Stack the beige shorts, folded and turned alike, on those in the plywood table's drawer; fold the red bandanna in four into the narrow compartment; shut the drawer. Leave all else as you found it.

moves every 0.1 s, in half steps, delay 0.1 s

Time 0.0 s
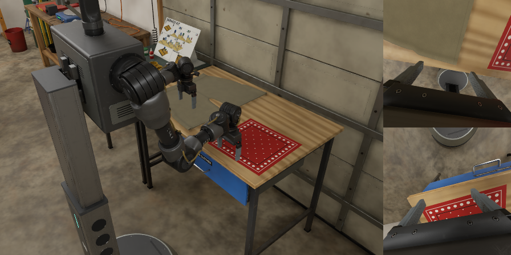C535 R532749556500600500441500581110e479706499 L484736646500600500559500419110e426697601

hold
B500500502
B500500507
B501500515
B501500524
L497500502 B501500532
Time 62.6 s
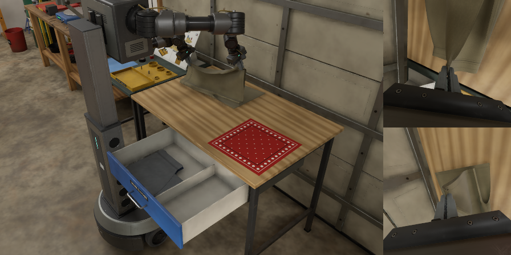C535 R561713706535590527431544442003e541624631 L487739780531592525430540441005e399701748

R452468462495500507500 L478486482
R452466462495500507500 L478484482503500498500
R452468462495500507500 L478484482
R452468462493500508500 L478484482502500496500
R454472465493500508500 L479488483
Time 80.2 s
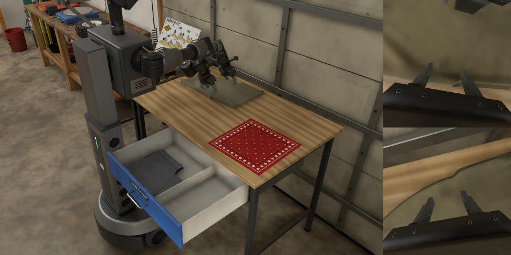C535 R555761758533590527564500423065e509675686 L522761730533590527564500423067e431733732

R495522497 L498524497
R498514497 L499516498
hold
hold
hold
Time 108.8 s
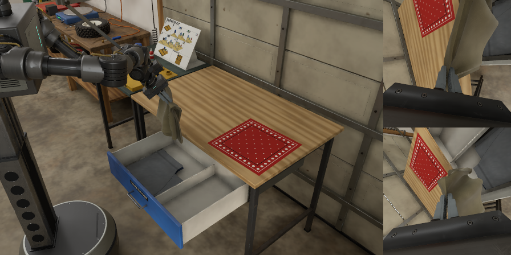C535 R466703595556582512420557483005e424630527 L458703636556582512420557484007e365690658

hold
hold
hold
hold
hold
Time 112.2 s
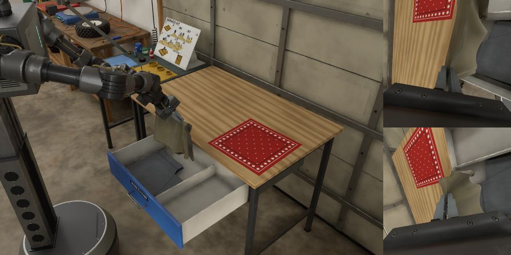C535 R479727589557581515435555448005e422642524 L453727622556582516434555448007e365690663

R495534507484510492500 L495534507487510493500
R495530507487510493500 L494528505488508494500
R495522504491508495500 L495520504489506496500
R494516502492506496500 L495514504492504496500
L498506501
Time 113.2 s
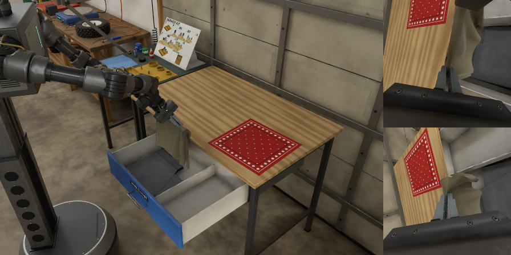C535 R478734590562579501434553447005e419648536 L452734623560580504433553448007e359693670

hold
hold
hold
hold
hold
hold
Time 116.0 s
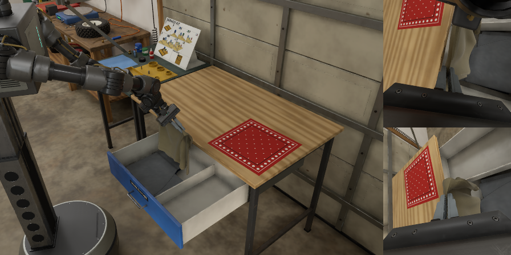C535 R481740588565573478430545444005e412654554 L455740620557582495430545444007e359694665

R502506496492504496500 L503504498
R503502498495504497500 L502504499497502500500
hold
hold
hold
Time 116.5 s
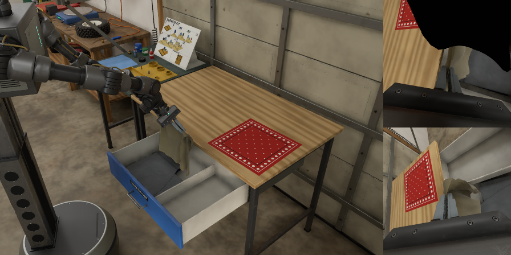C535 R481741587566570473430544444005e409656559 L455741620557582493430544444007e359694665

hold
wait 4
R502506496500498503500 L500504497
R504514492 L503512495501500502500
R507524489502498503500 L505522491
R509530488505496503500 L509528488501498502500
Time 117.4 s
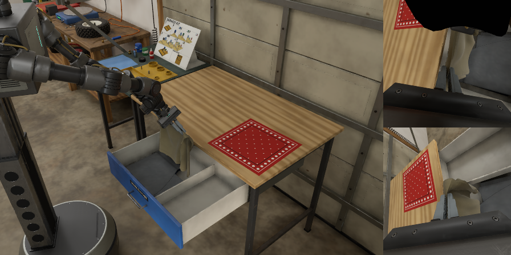C535 R482743586565572474430543444005e409657559 L456743619557582493429544444007e360693664

R509534488507496505500 L507534489501498502500
R507534489507496505500 L505534491
R502534493507496505500 L501534494501500502500
R499532496507496505500 L498532494
R494532492505496503500 L492532493503498500500
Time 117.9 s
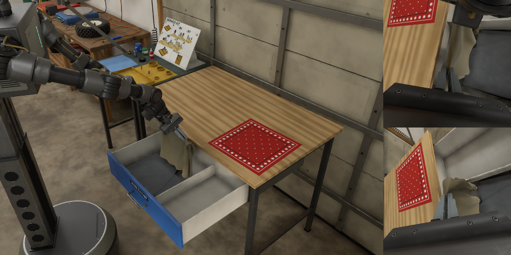C535 R483751584562576480429543444005e408661557 L457751617556583494429543444007e362692660

R487534490505496503500 L486532488
R482530486505496503500 L480528485501498502500
R478524485504498505500 L478524485
R476518486502498503500 L474518487
R471514489e509498473 L471514489
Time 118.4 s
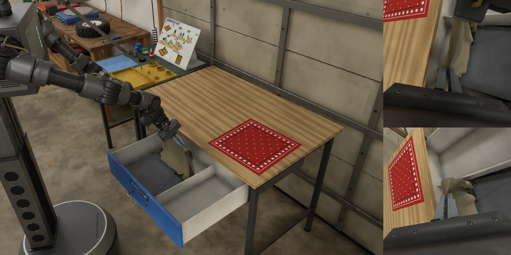C535 R479758581560578484429543444005e409664550 L453758614555583496430543444007e360694658

R467510490501498502500 L467512490
R464508490501498504500 L464510490500500503500
R461510490 L461510490
R461510490 L461508490
R463512491500500503500 L463512491498500501500
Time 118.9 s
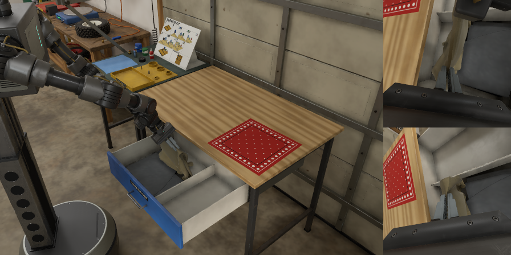C535 R471760579559579486429542443005e411664543 L445761611554584496429543444007e355697660

R464514490501498504500 L465512492
R467516490499498506500 L465516492498500504500
R469518489499498506500 L466518489497500505500
R469518489498500507500 L469518489497500505500
R470520488498500507500 L469520489497500505500
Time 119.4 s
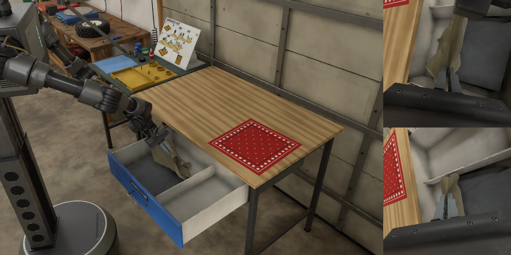C535 R463764576556582486428539443005e411666538 L437764609552585494428539443007e350700661

R470520491498498507500 L473520491498498507500
R475518491499498506500 L477518493
R482514494 L481514492498500504500
R488510494500500503500 L485510494
hold
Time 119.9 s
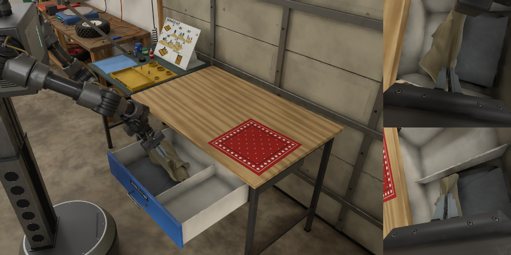C535 R458768574553584486427536442005e410668537 L432768607549587493427536442007e347702660

R497502500 L497502500
hold
hold
hold
hold
Le508496504
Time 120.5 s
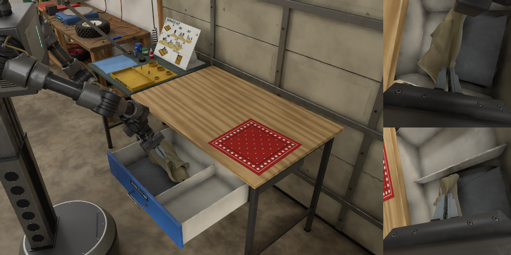C535 R457769574552584486427536442005e409668537 L431769607549587493427536442007e347702660

Le516490510
Le522486515
R496502498500500503500 L494502499500500503500
R491506495499500506500 L492506496498498504500
R484512490498498507500 L483512491498498507500
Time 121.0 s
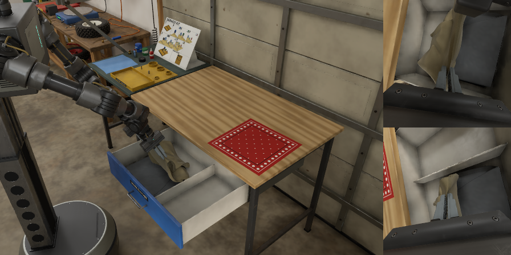C535 R457769574551585485426534442005e409668537 L431769607548588492427535442007e350700662

R478518485497498510500 L476516486497498510500
R474520483499498511500 L474520483496500511500
R474522483498500514500 L474522483496500511500
R472522484498498514500 L474524483496498511500e498504484
R472524484497498512500 L474524483497498512500
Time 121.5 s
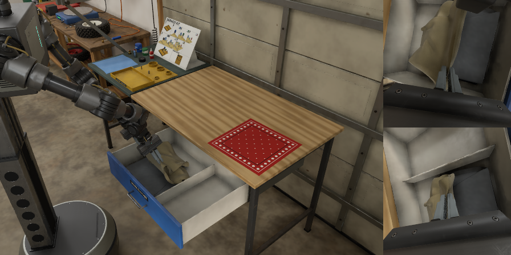C535 R451774570543589485424526440005e408670535 L425774603540591490425527440007e348701658

R474524483497498512500 L475524484496498514500
R474524483498500514500 L474522483496500514500
R476522483498500517500 L474522483496500514500
R475524481498498520500e496504508 L475524481494500515500
R476526483498498520500 L475526481494498518500
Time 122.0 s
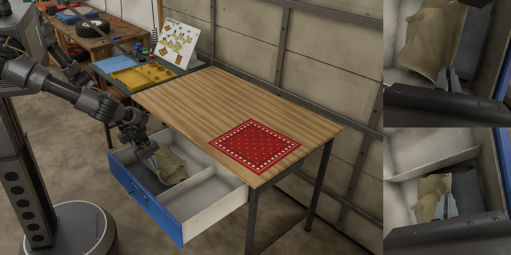C535 R445780566532593483422516439005e407672534 L419780599530594487423517439007e347702653

R476524483498498520500 L475526481494498518500
R476524483498500520500 L475524481495498519500
R475524481496500521500 L477524480496500518500
R477524480496500521500 L481522482496500518500
R478522482495498519500 L479522483494500518500
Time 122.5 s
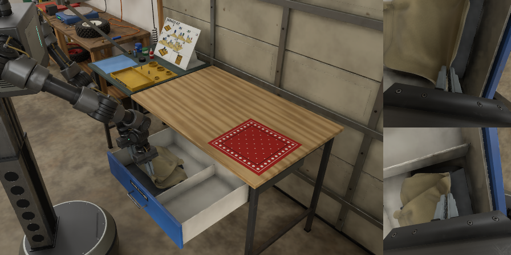C535 R439786562517597481421502438005e404675538 L414786594516597483422503438007e349701645

R479520483496500518500 L480520485494500518500
R480518485497500515500 L480518485494500515500
R486512488497500512500 L484512487497500512500
R488508491497500510500 L487510490497500510500
R491504495498500507500 L492506493498500507500
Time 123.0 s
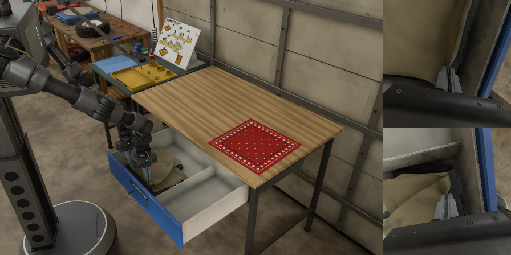C535 R435790558505598479422490438005e400678545 L410790591505598479422491438007e353698639

R495502497
hold
hold
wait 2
R500500500501500502517 L499500498500500500515
hold
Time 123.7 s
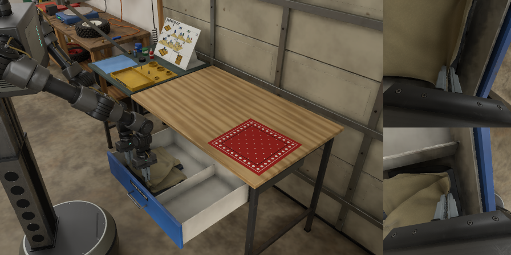C535 R435790558504598478422489438005e399678547 L409790591504598479422490438007e354697638

hold
hold
Le508496504
hold
Le519490508
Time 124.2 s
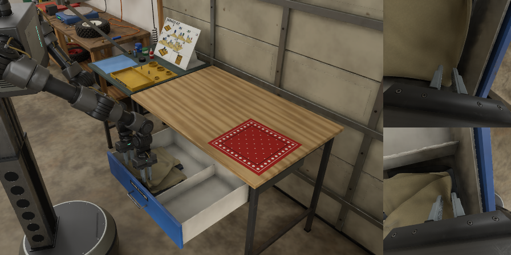C535 R435790558503598479422489438022e399678547 L409790591504598479422490438022e355697639

R499502498500500500503 L501500502500500500503
R495510494497502502500 L501502502500502503500
R499508496498502504508 L501504502498502504508
R493502498e493502513 L499496498
R503484500503500500500e537484443 L496488498501500502500
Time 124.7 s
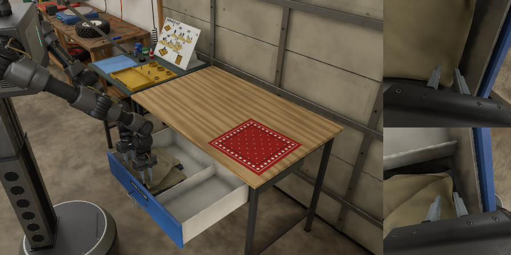C535 R435792557501598478422488439030e395680553 L410791591502598478422488439030e358694638

R502478499504500499500e548478419 L496482495504500499500e497504510
R504472499506500498500e541480422 L495480494506500501500e496506511
R496470495506500498500e535480422 L493474495506500498500
R492466496509500498500 L492468496509500498500
R495462497512500496500 L493464498512500496500
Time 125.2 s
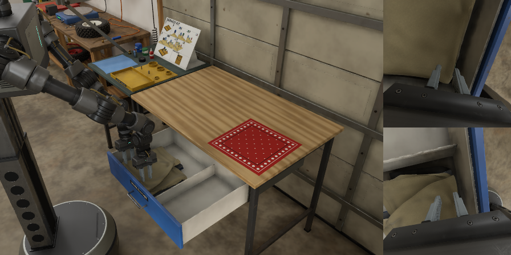C535 R434785557503598482422491438030e405675534 L408785590503598483422492438030e356696641

R496462498515500496500 L498460497513500494500
R499462498515500496500 L499462498513500494500
R502462499515500496500 L500462497513500494500
R501462502515500496500 L501464502513500497500
R501462502513500497503 L501462502513500497503
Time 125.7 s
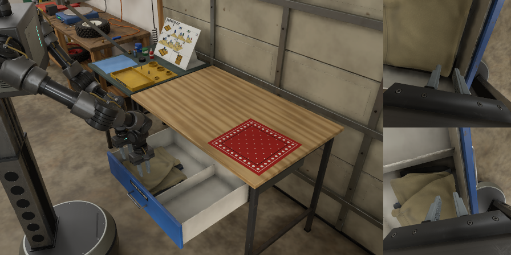C535 R434777557507600493422501438030e409670516 L408777589507599493422501438030e354698641

R501462502512500499500 L502462503512500499500
R504466502510500497500 L503464500510500497500
R501478502 L503478500e509494495
Le518488501
R500494503503500500500 L501494502503500500500
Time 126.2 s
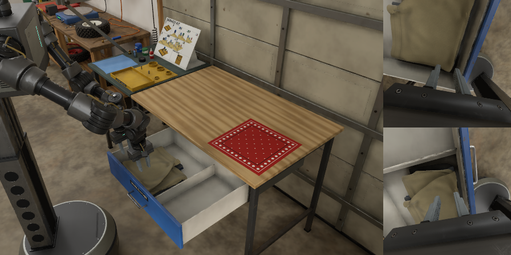C535 R435770557509600501422507438033e410666508 L408769589509600500422507438033e355697640

R502484503504500499500 L501484504506500501500
R502474503509500498500 L502474503509500498500
L500478500e515490493
R499492498 Le528482501
Le538474506
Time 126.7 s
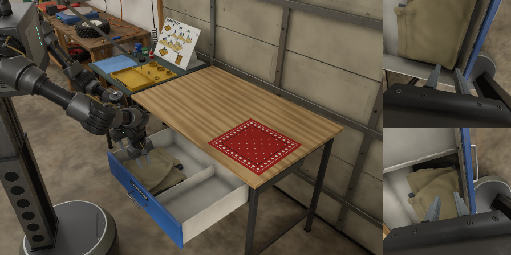C535 R435766557510599505422511438033e410665504 L409766590510599505422511438033e358695639

R503494500 L502496503501500502500e532476502
R502484503504500499500 L504486505503500500500
R502478503506500498500 L502478503504500499500
R503478500506500498500 L501478502506500498500
R501486502504500499500 L500484500
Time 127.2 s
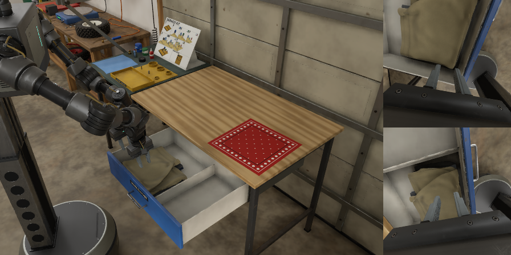C535 R435763558510599507422513439033e410663502 L409763591511599507422513438033e362692638

L501494502503500500500
R500498503 L501500502
hold
hold
R512494499502502496500 L513494513502502496500
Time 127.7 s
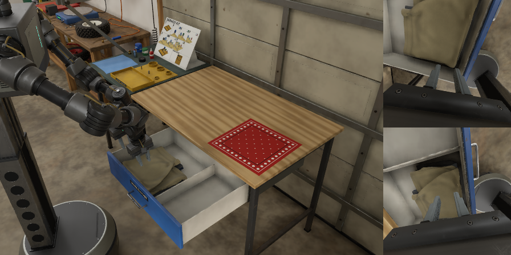C535 R436762558511599509422514439033e410663501 L410762591511599508422514439033e362691637

R527488499503506490503 L528488526504506489503
R547478498505510483500 L550478547505512483500
R557470501507514479505 L563470557507516479505
R563462499507516477500 L571462564507516477500
R561458500509518475500 L568456561507516477500
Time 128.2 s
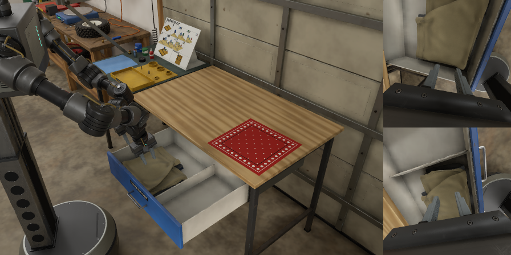C535 R444757558522597511420524445038e410661497 L419757599522597511420525446038e366689647

R557454498507516477500 L562452556508516478500
R553450496507516479500e506478485 L558450554508516481500
R547446498504514492500 L554448549504514492500
R543444499501512504503 L548446548501512504503e535464518
R540440499499510511500 L545440544498512514500
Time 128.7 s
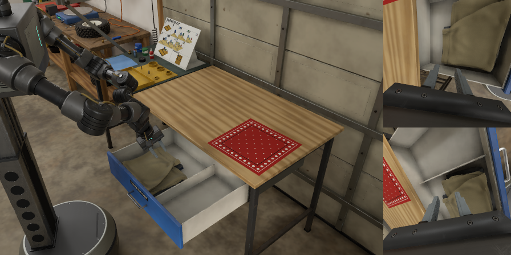C535 R457746557536592512418538457038e413655495 L434746612537592512418538457038e372683658

R537438499498510514500 L542436538498512514500e550444502
R528448496499510511500 L535444521497510510500e566414519
R518460496499506508500 L522458521501506507500e570394534
R512468499499504506500 L514470524502502509500e555408531
R511468501499504506500 L511472524502502509500e534436517
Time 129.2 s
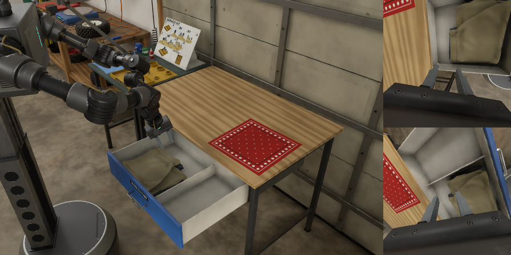C535 R465733557528595509412530463041e417648499 L442733620529595508412530464041e386665663

R513468500498506507500 L512470519499504508500e524452511
R518452501499506508500 L520452522499506508500e532428515
R524432499499508511500 L527432527499508511500e540402515
R524422499500510513500 L528420529500510513500e539392510
R519426498499510511500e521434527 L523426525500508513500e529402505
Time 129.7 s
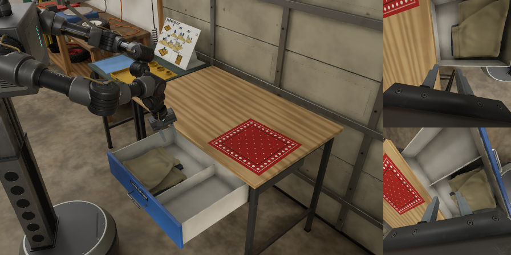C535 R469722557523597507408524467041e420639504 L446722625523597507408524468041e393646666

R513442497497508510500e517436522 L516442520500506510500e520424500
R512454499498504507500e514442517 L513454513498504507500e513442500
R506476501e506468511 L505474506498504504500e509468498
Le504486499
hold
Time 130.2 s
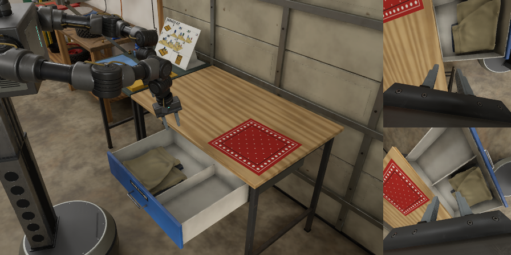C535 R471711556517598505406518471041e423629507 L450711629517598505406518472041e396634666

hold
R499500498
B500500498
B501500491
B502500481
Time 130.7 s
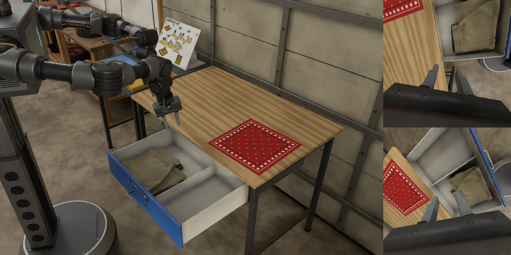C535 R471711556517598505406518472041e422629506 L450711628517598505405518472041e397634666

R500500497 L500500497 B502500469
L502500493 B503500459
R499500493 B504500449
B505500440
B505500433
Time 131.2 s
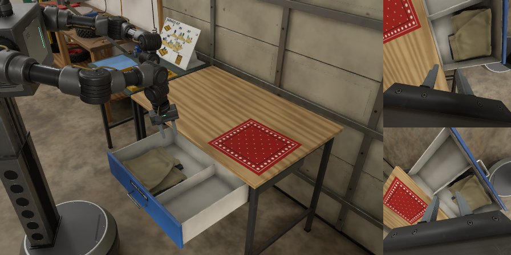C535 R466711528517598502402518487041e411629488 L457711604517598502402518488041e410634650

R499500498500502500500 L499500498 B506500426
B506500422
B506499419
L499498498 B506499417
B506499417
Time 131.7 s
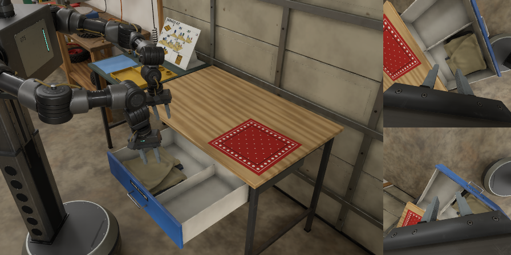C535 R447711484517598497403517516041e382629461 L459711559517598497403517516041e428634616

B506499418
B506499421
B506499425
B506500432
B505500439
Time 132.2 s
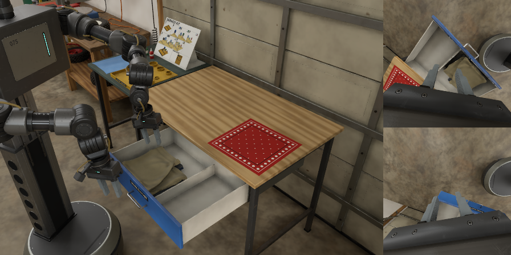C535 R420711450516598493410517540041e348629443 L450711519516598493410518540041e435634579

B504500447
R501498504 L501500504 B503500456
B503500465
B502500476
R504500502 L502500503 B501500488
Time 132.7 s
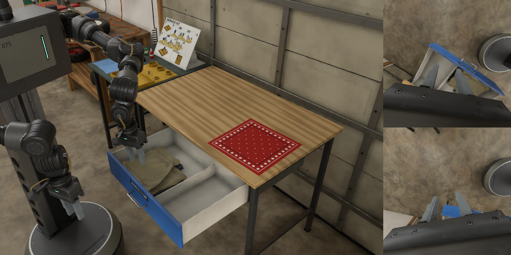C535 R398711432515598490418518555041e329629438 L440711496515598490418518554041e434634560

R505500503500498500500 L504500505 B502500497
B508500500
B516500500
B524500501
B532500501
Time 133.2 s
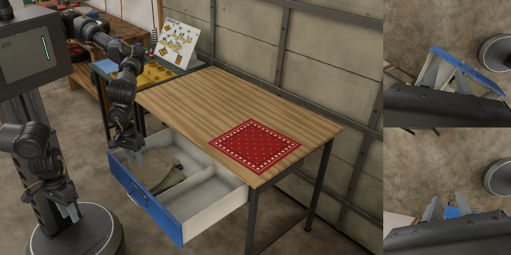C535 R399710429515598490418518555041e332629434 L442710492515598490419518556041e439634556

B540500501
B546500501
B551500501
B557500501
B561500501
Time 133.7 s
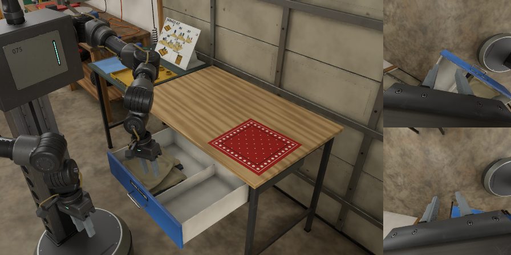C535 R417711415515598490418518555041e352629419 L460711477515598490419518555041e458634540

B564500500
B566500500
B568500500
B567500500
B566500500
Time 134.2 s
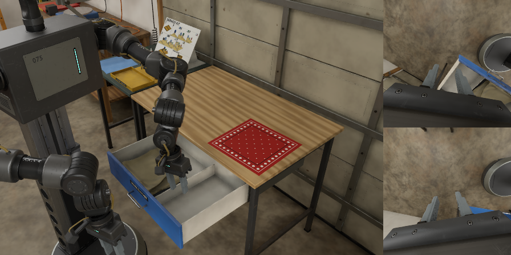C535 R444711393514598490418517555041e378629397 L487711455515598490419518555041e485634519

R498498501 B564500500
B561500500
B556500500
B552500500
B546500500
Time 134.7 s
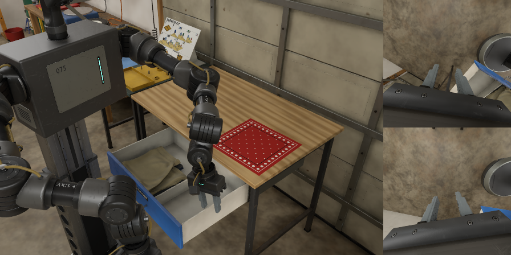C535 R471711371514598490418517555041e402629378 L513711434514598490419517555041e509634499

B539500500
B532500500
B525500500
B517500500
B509500500
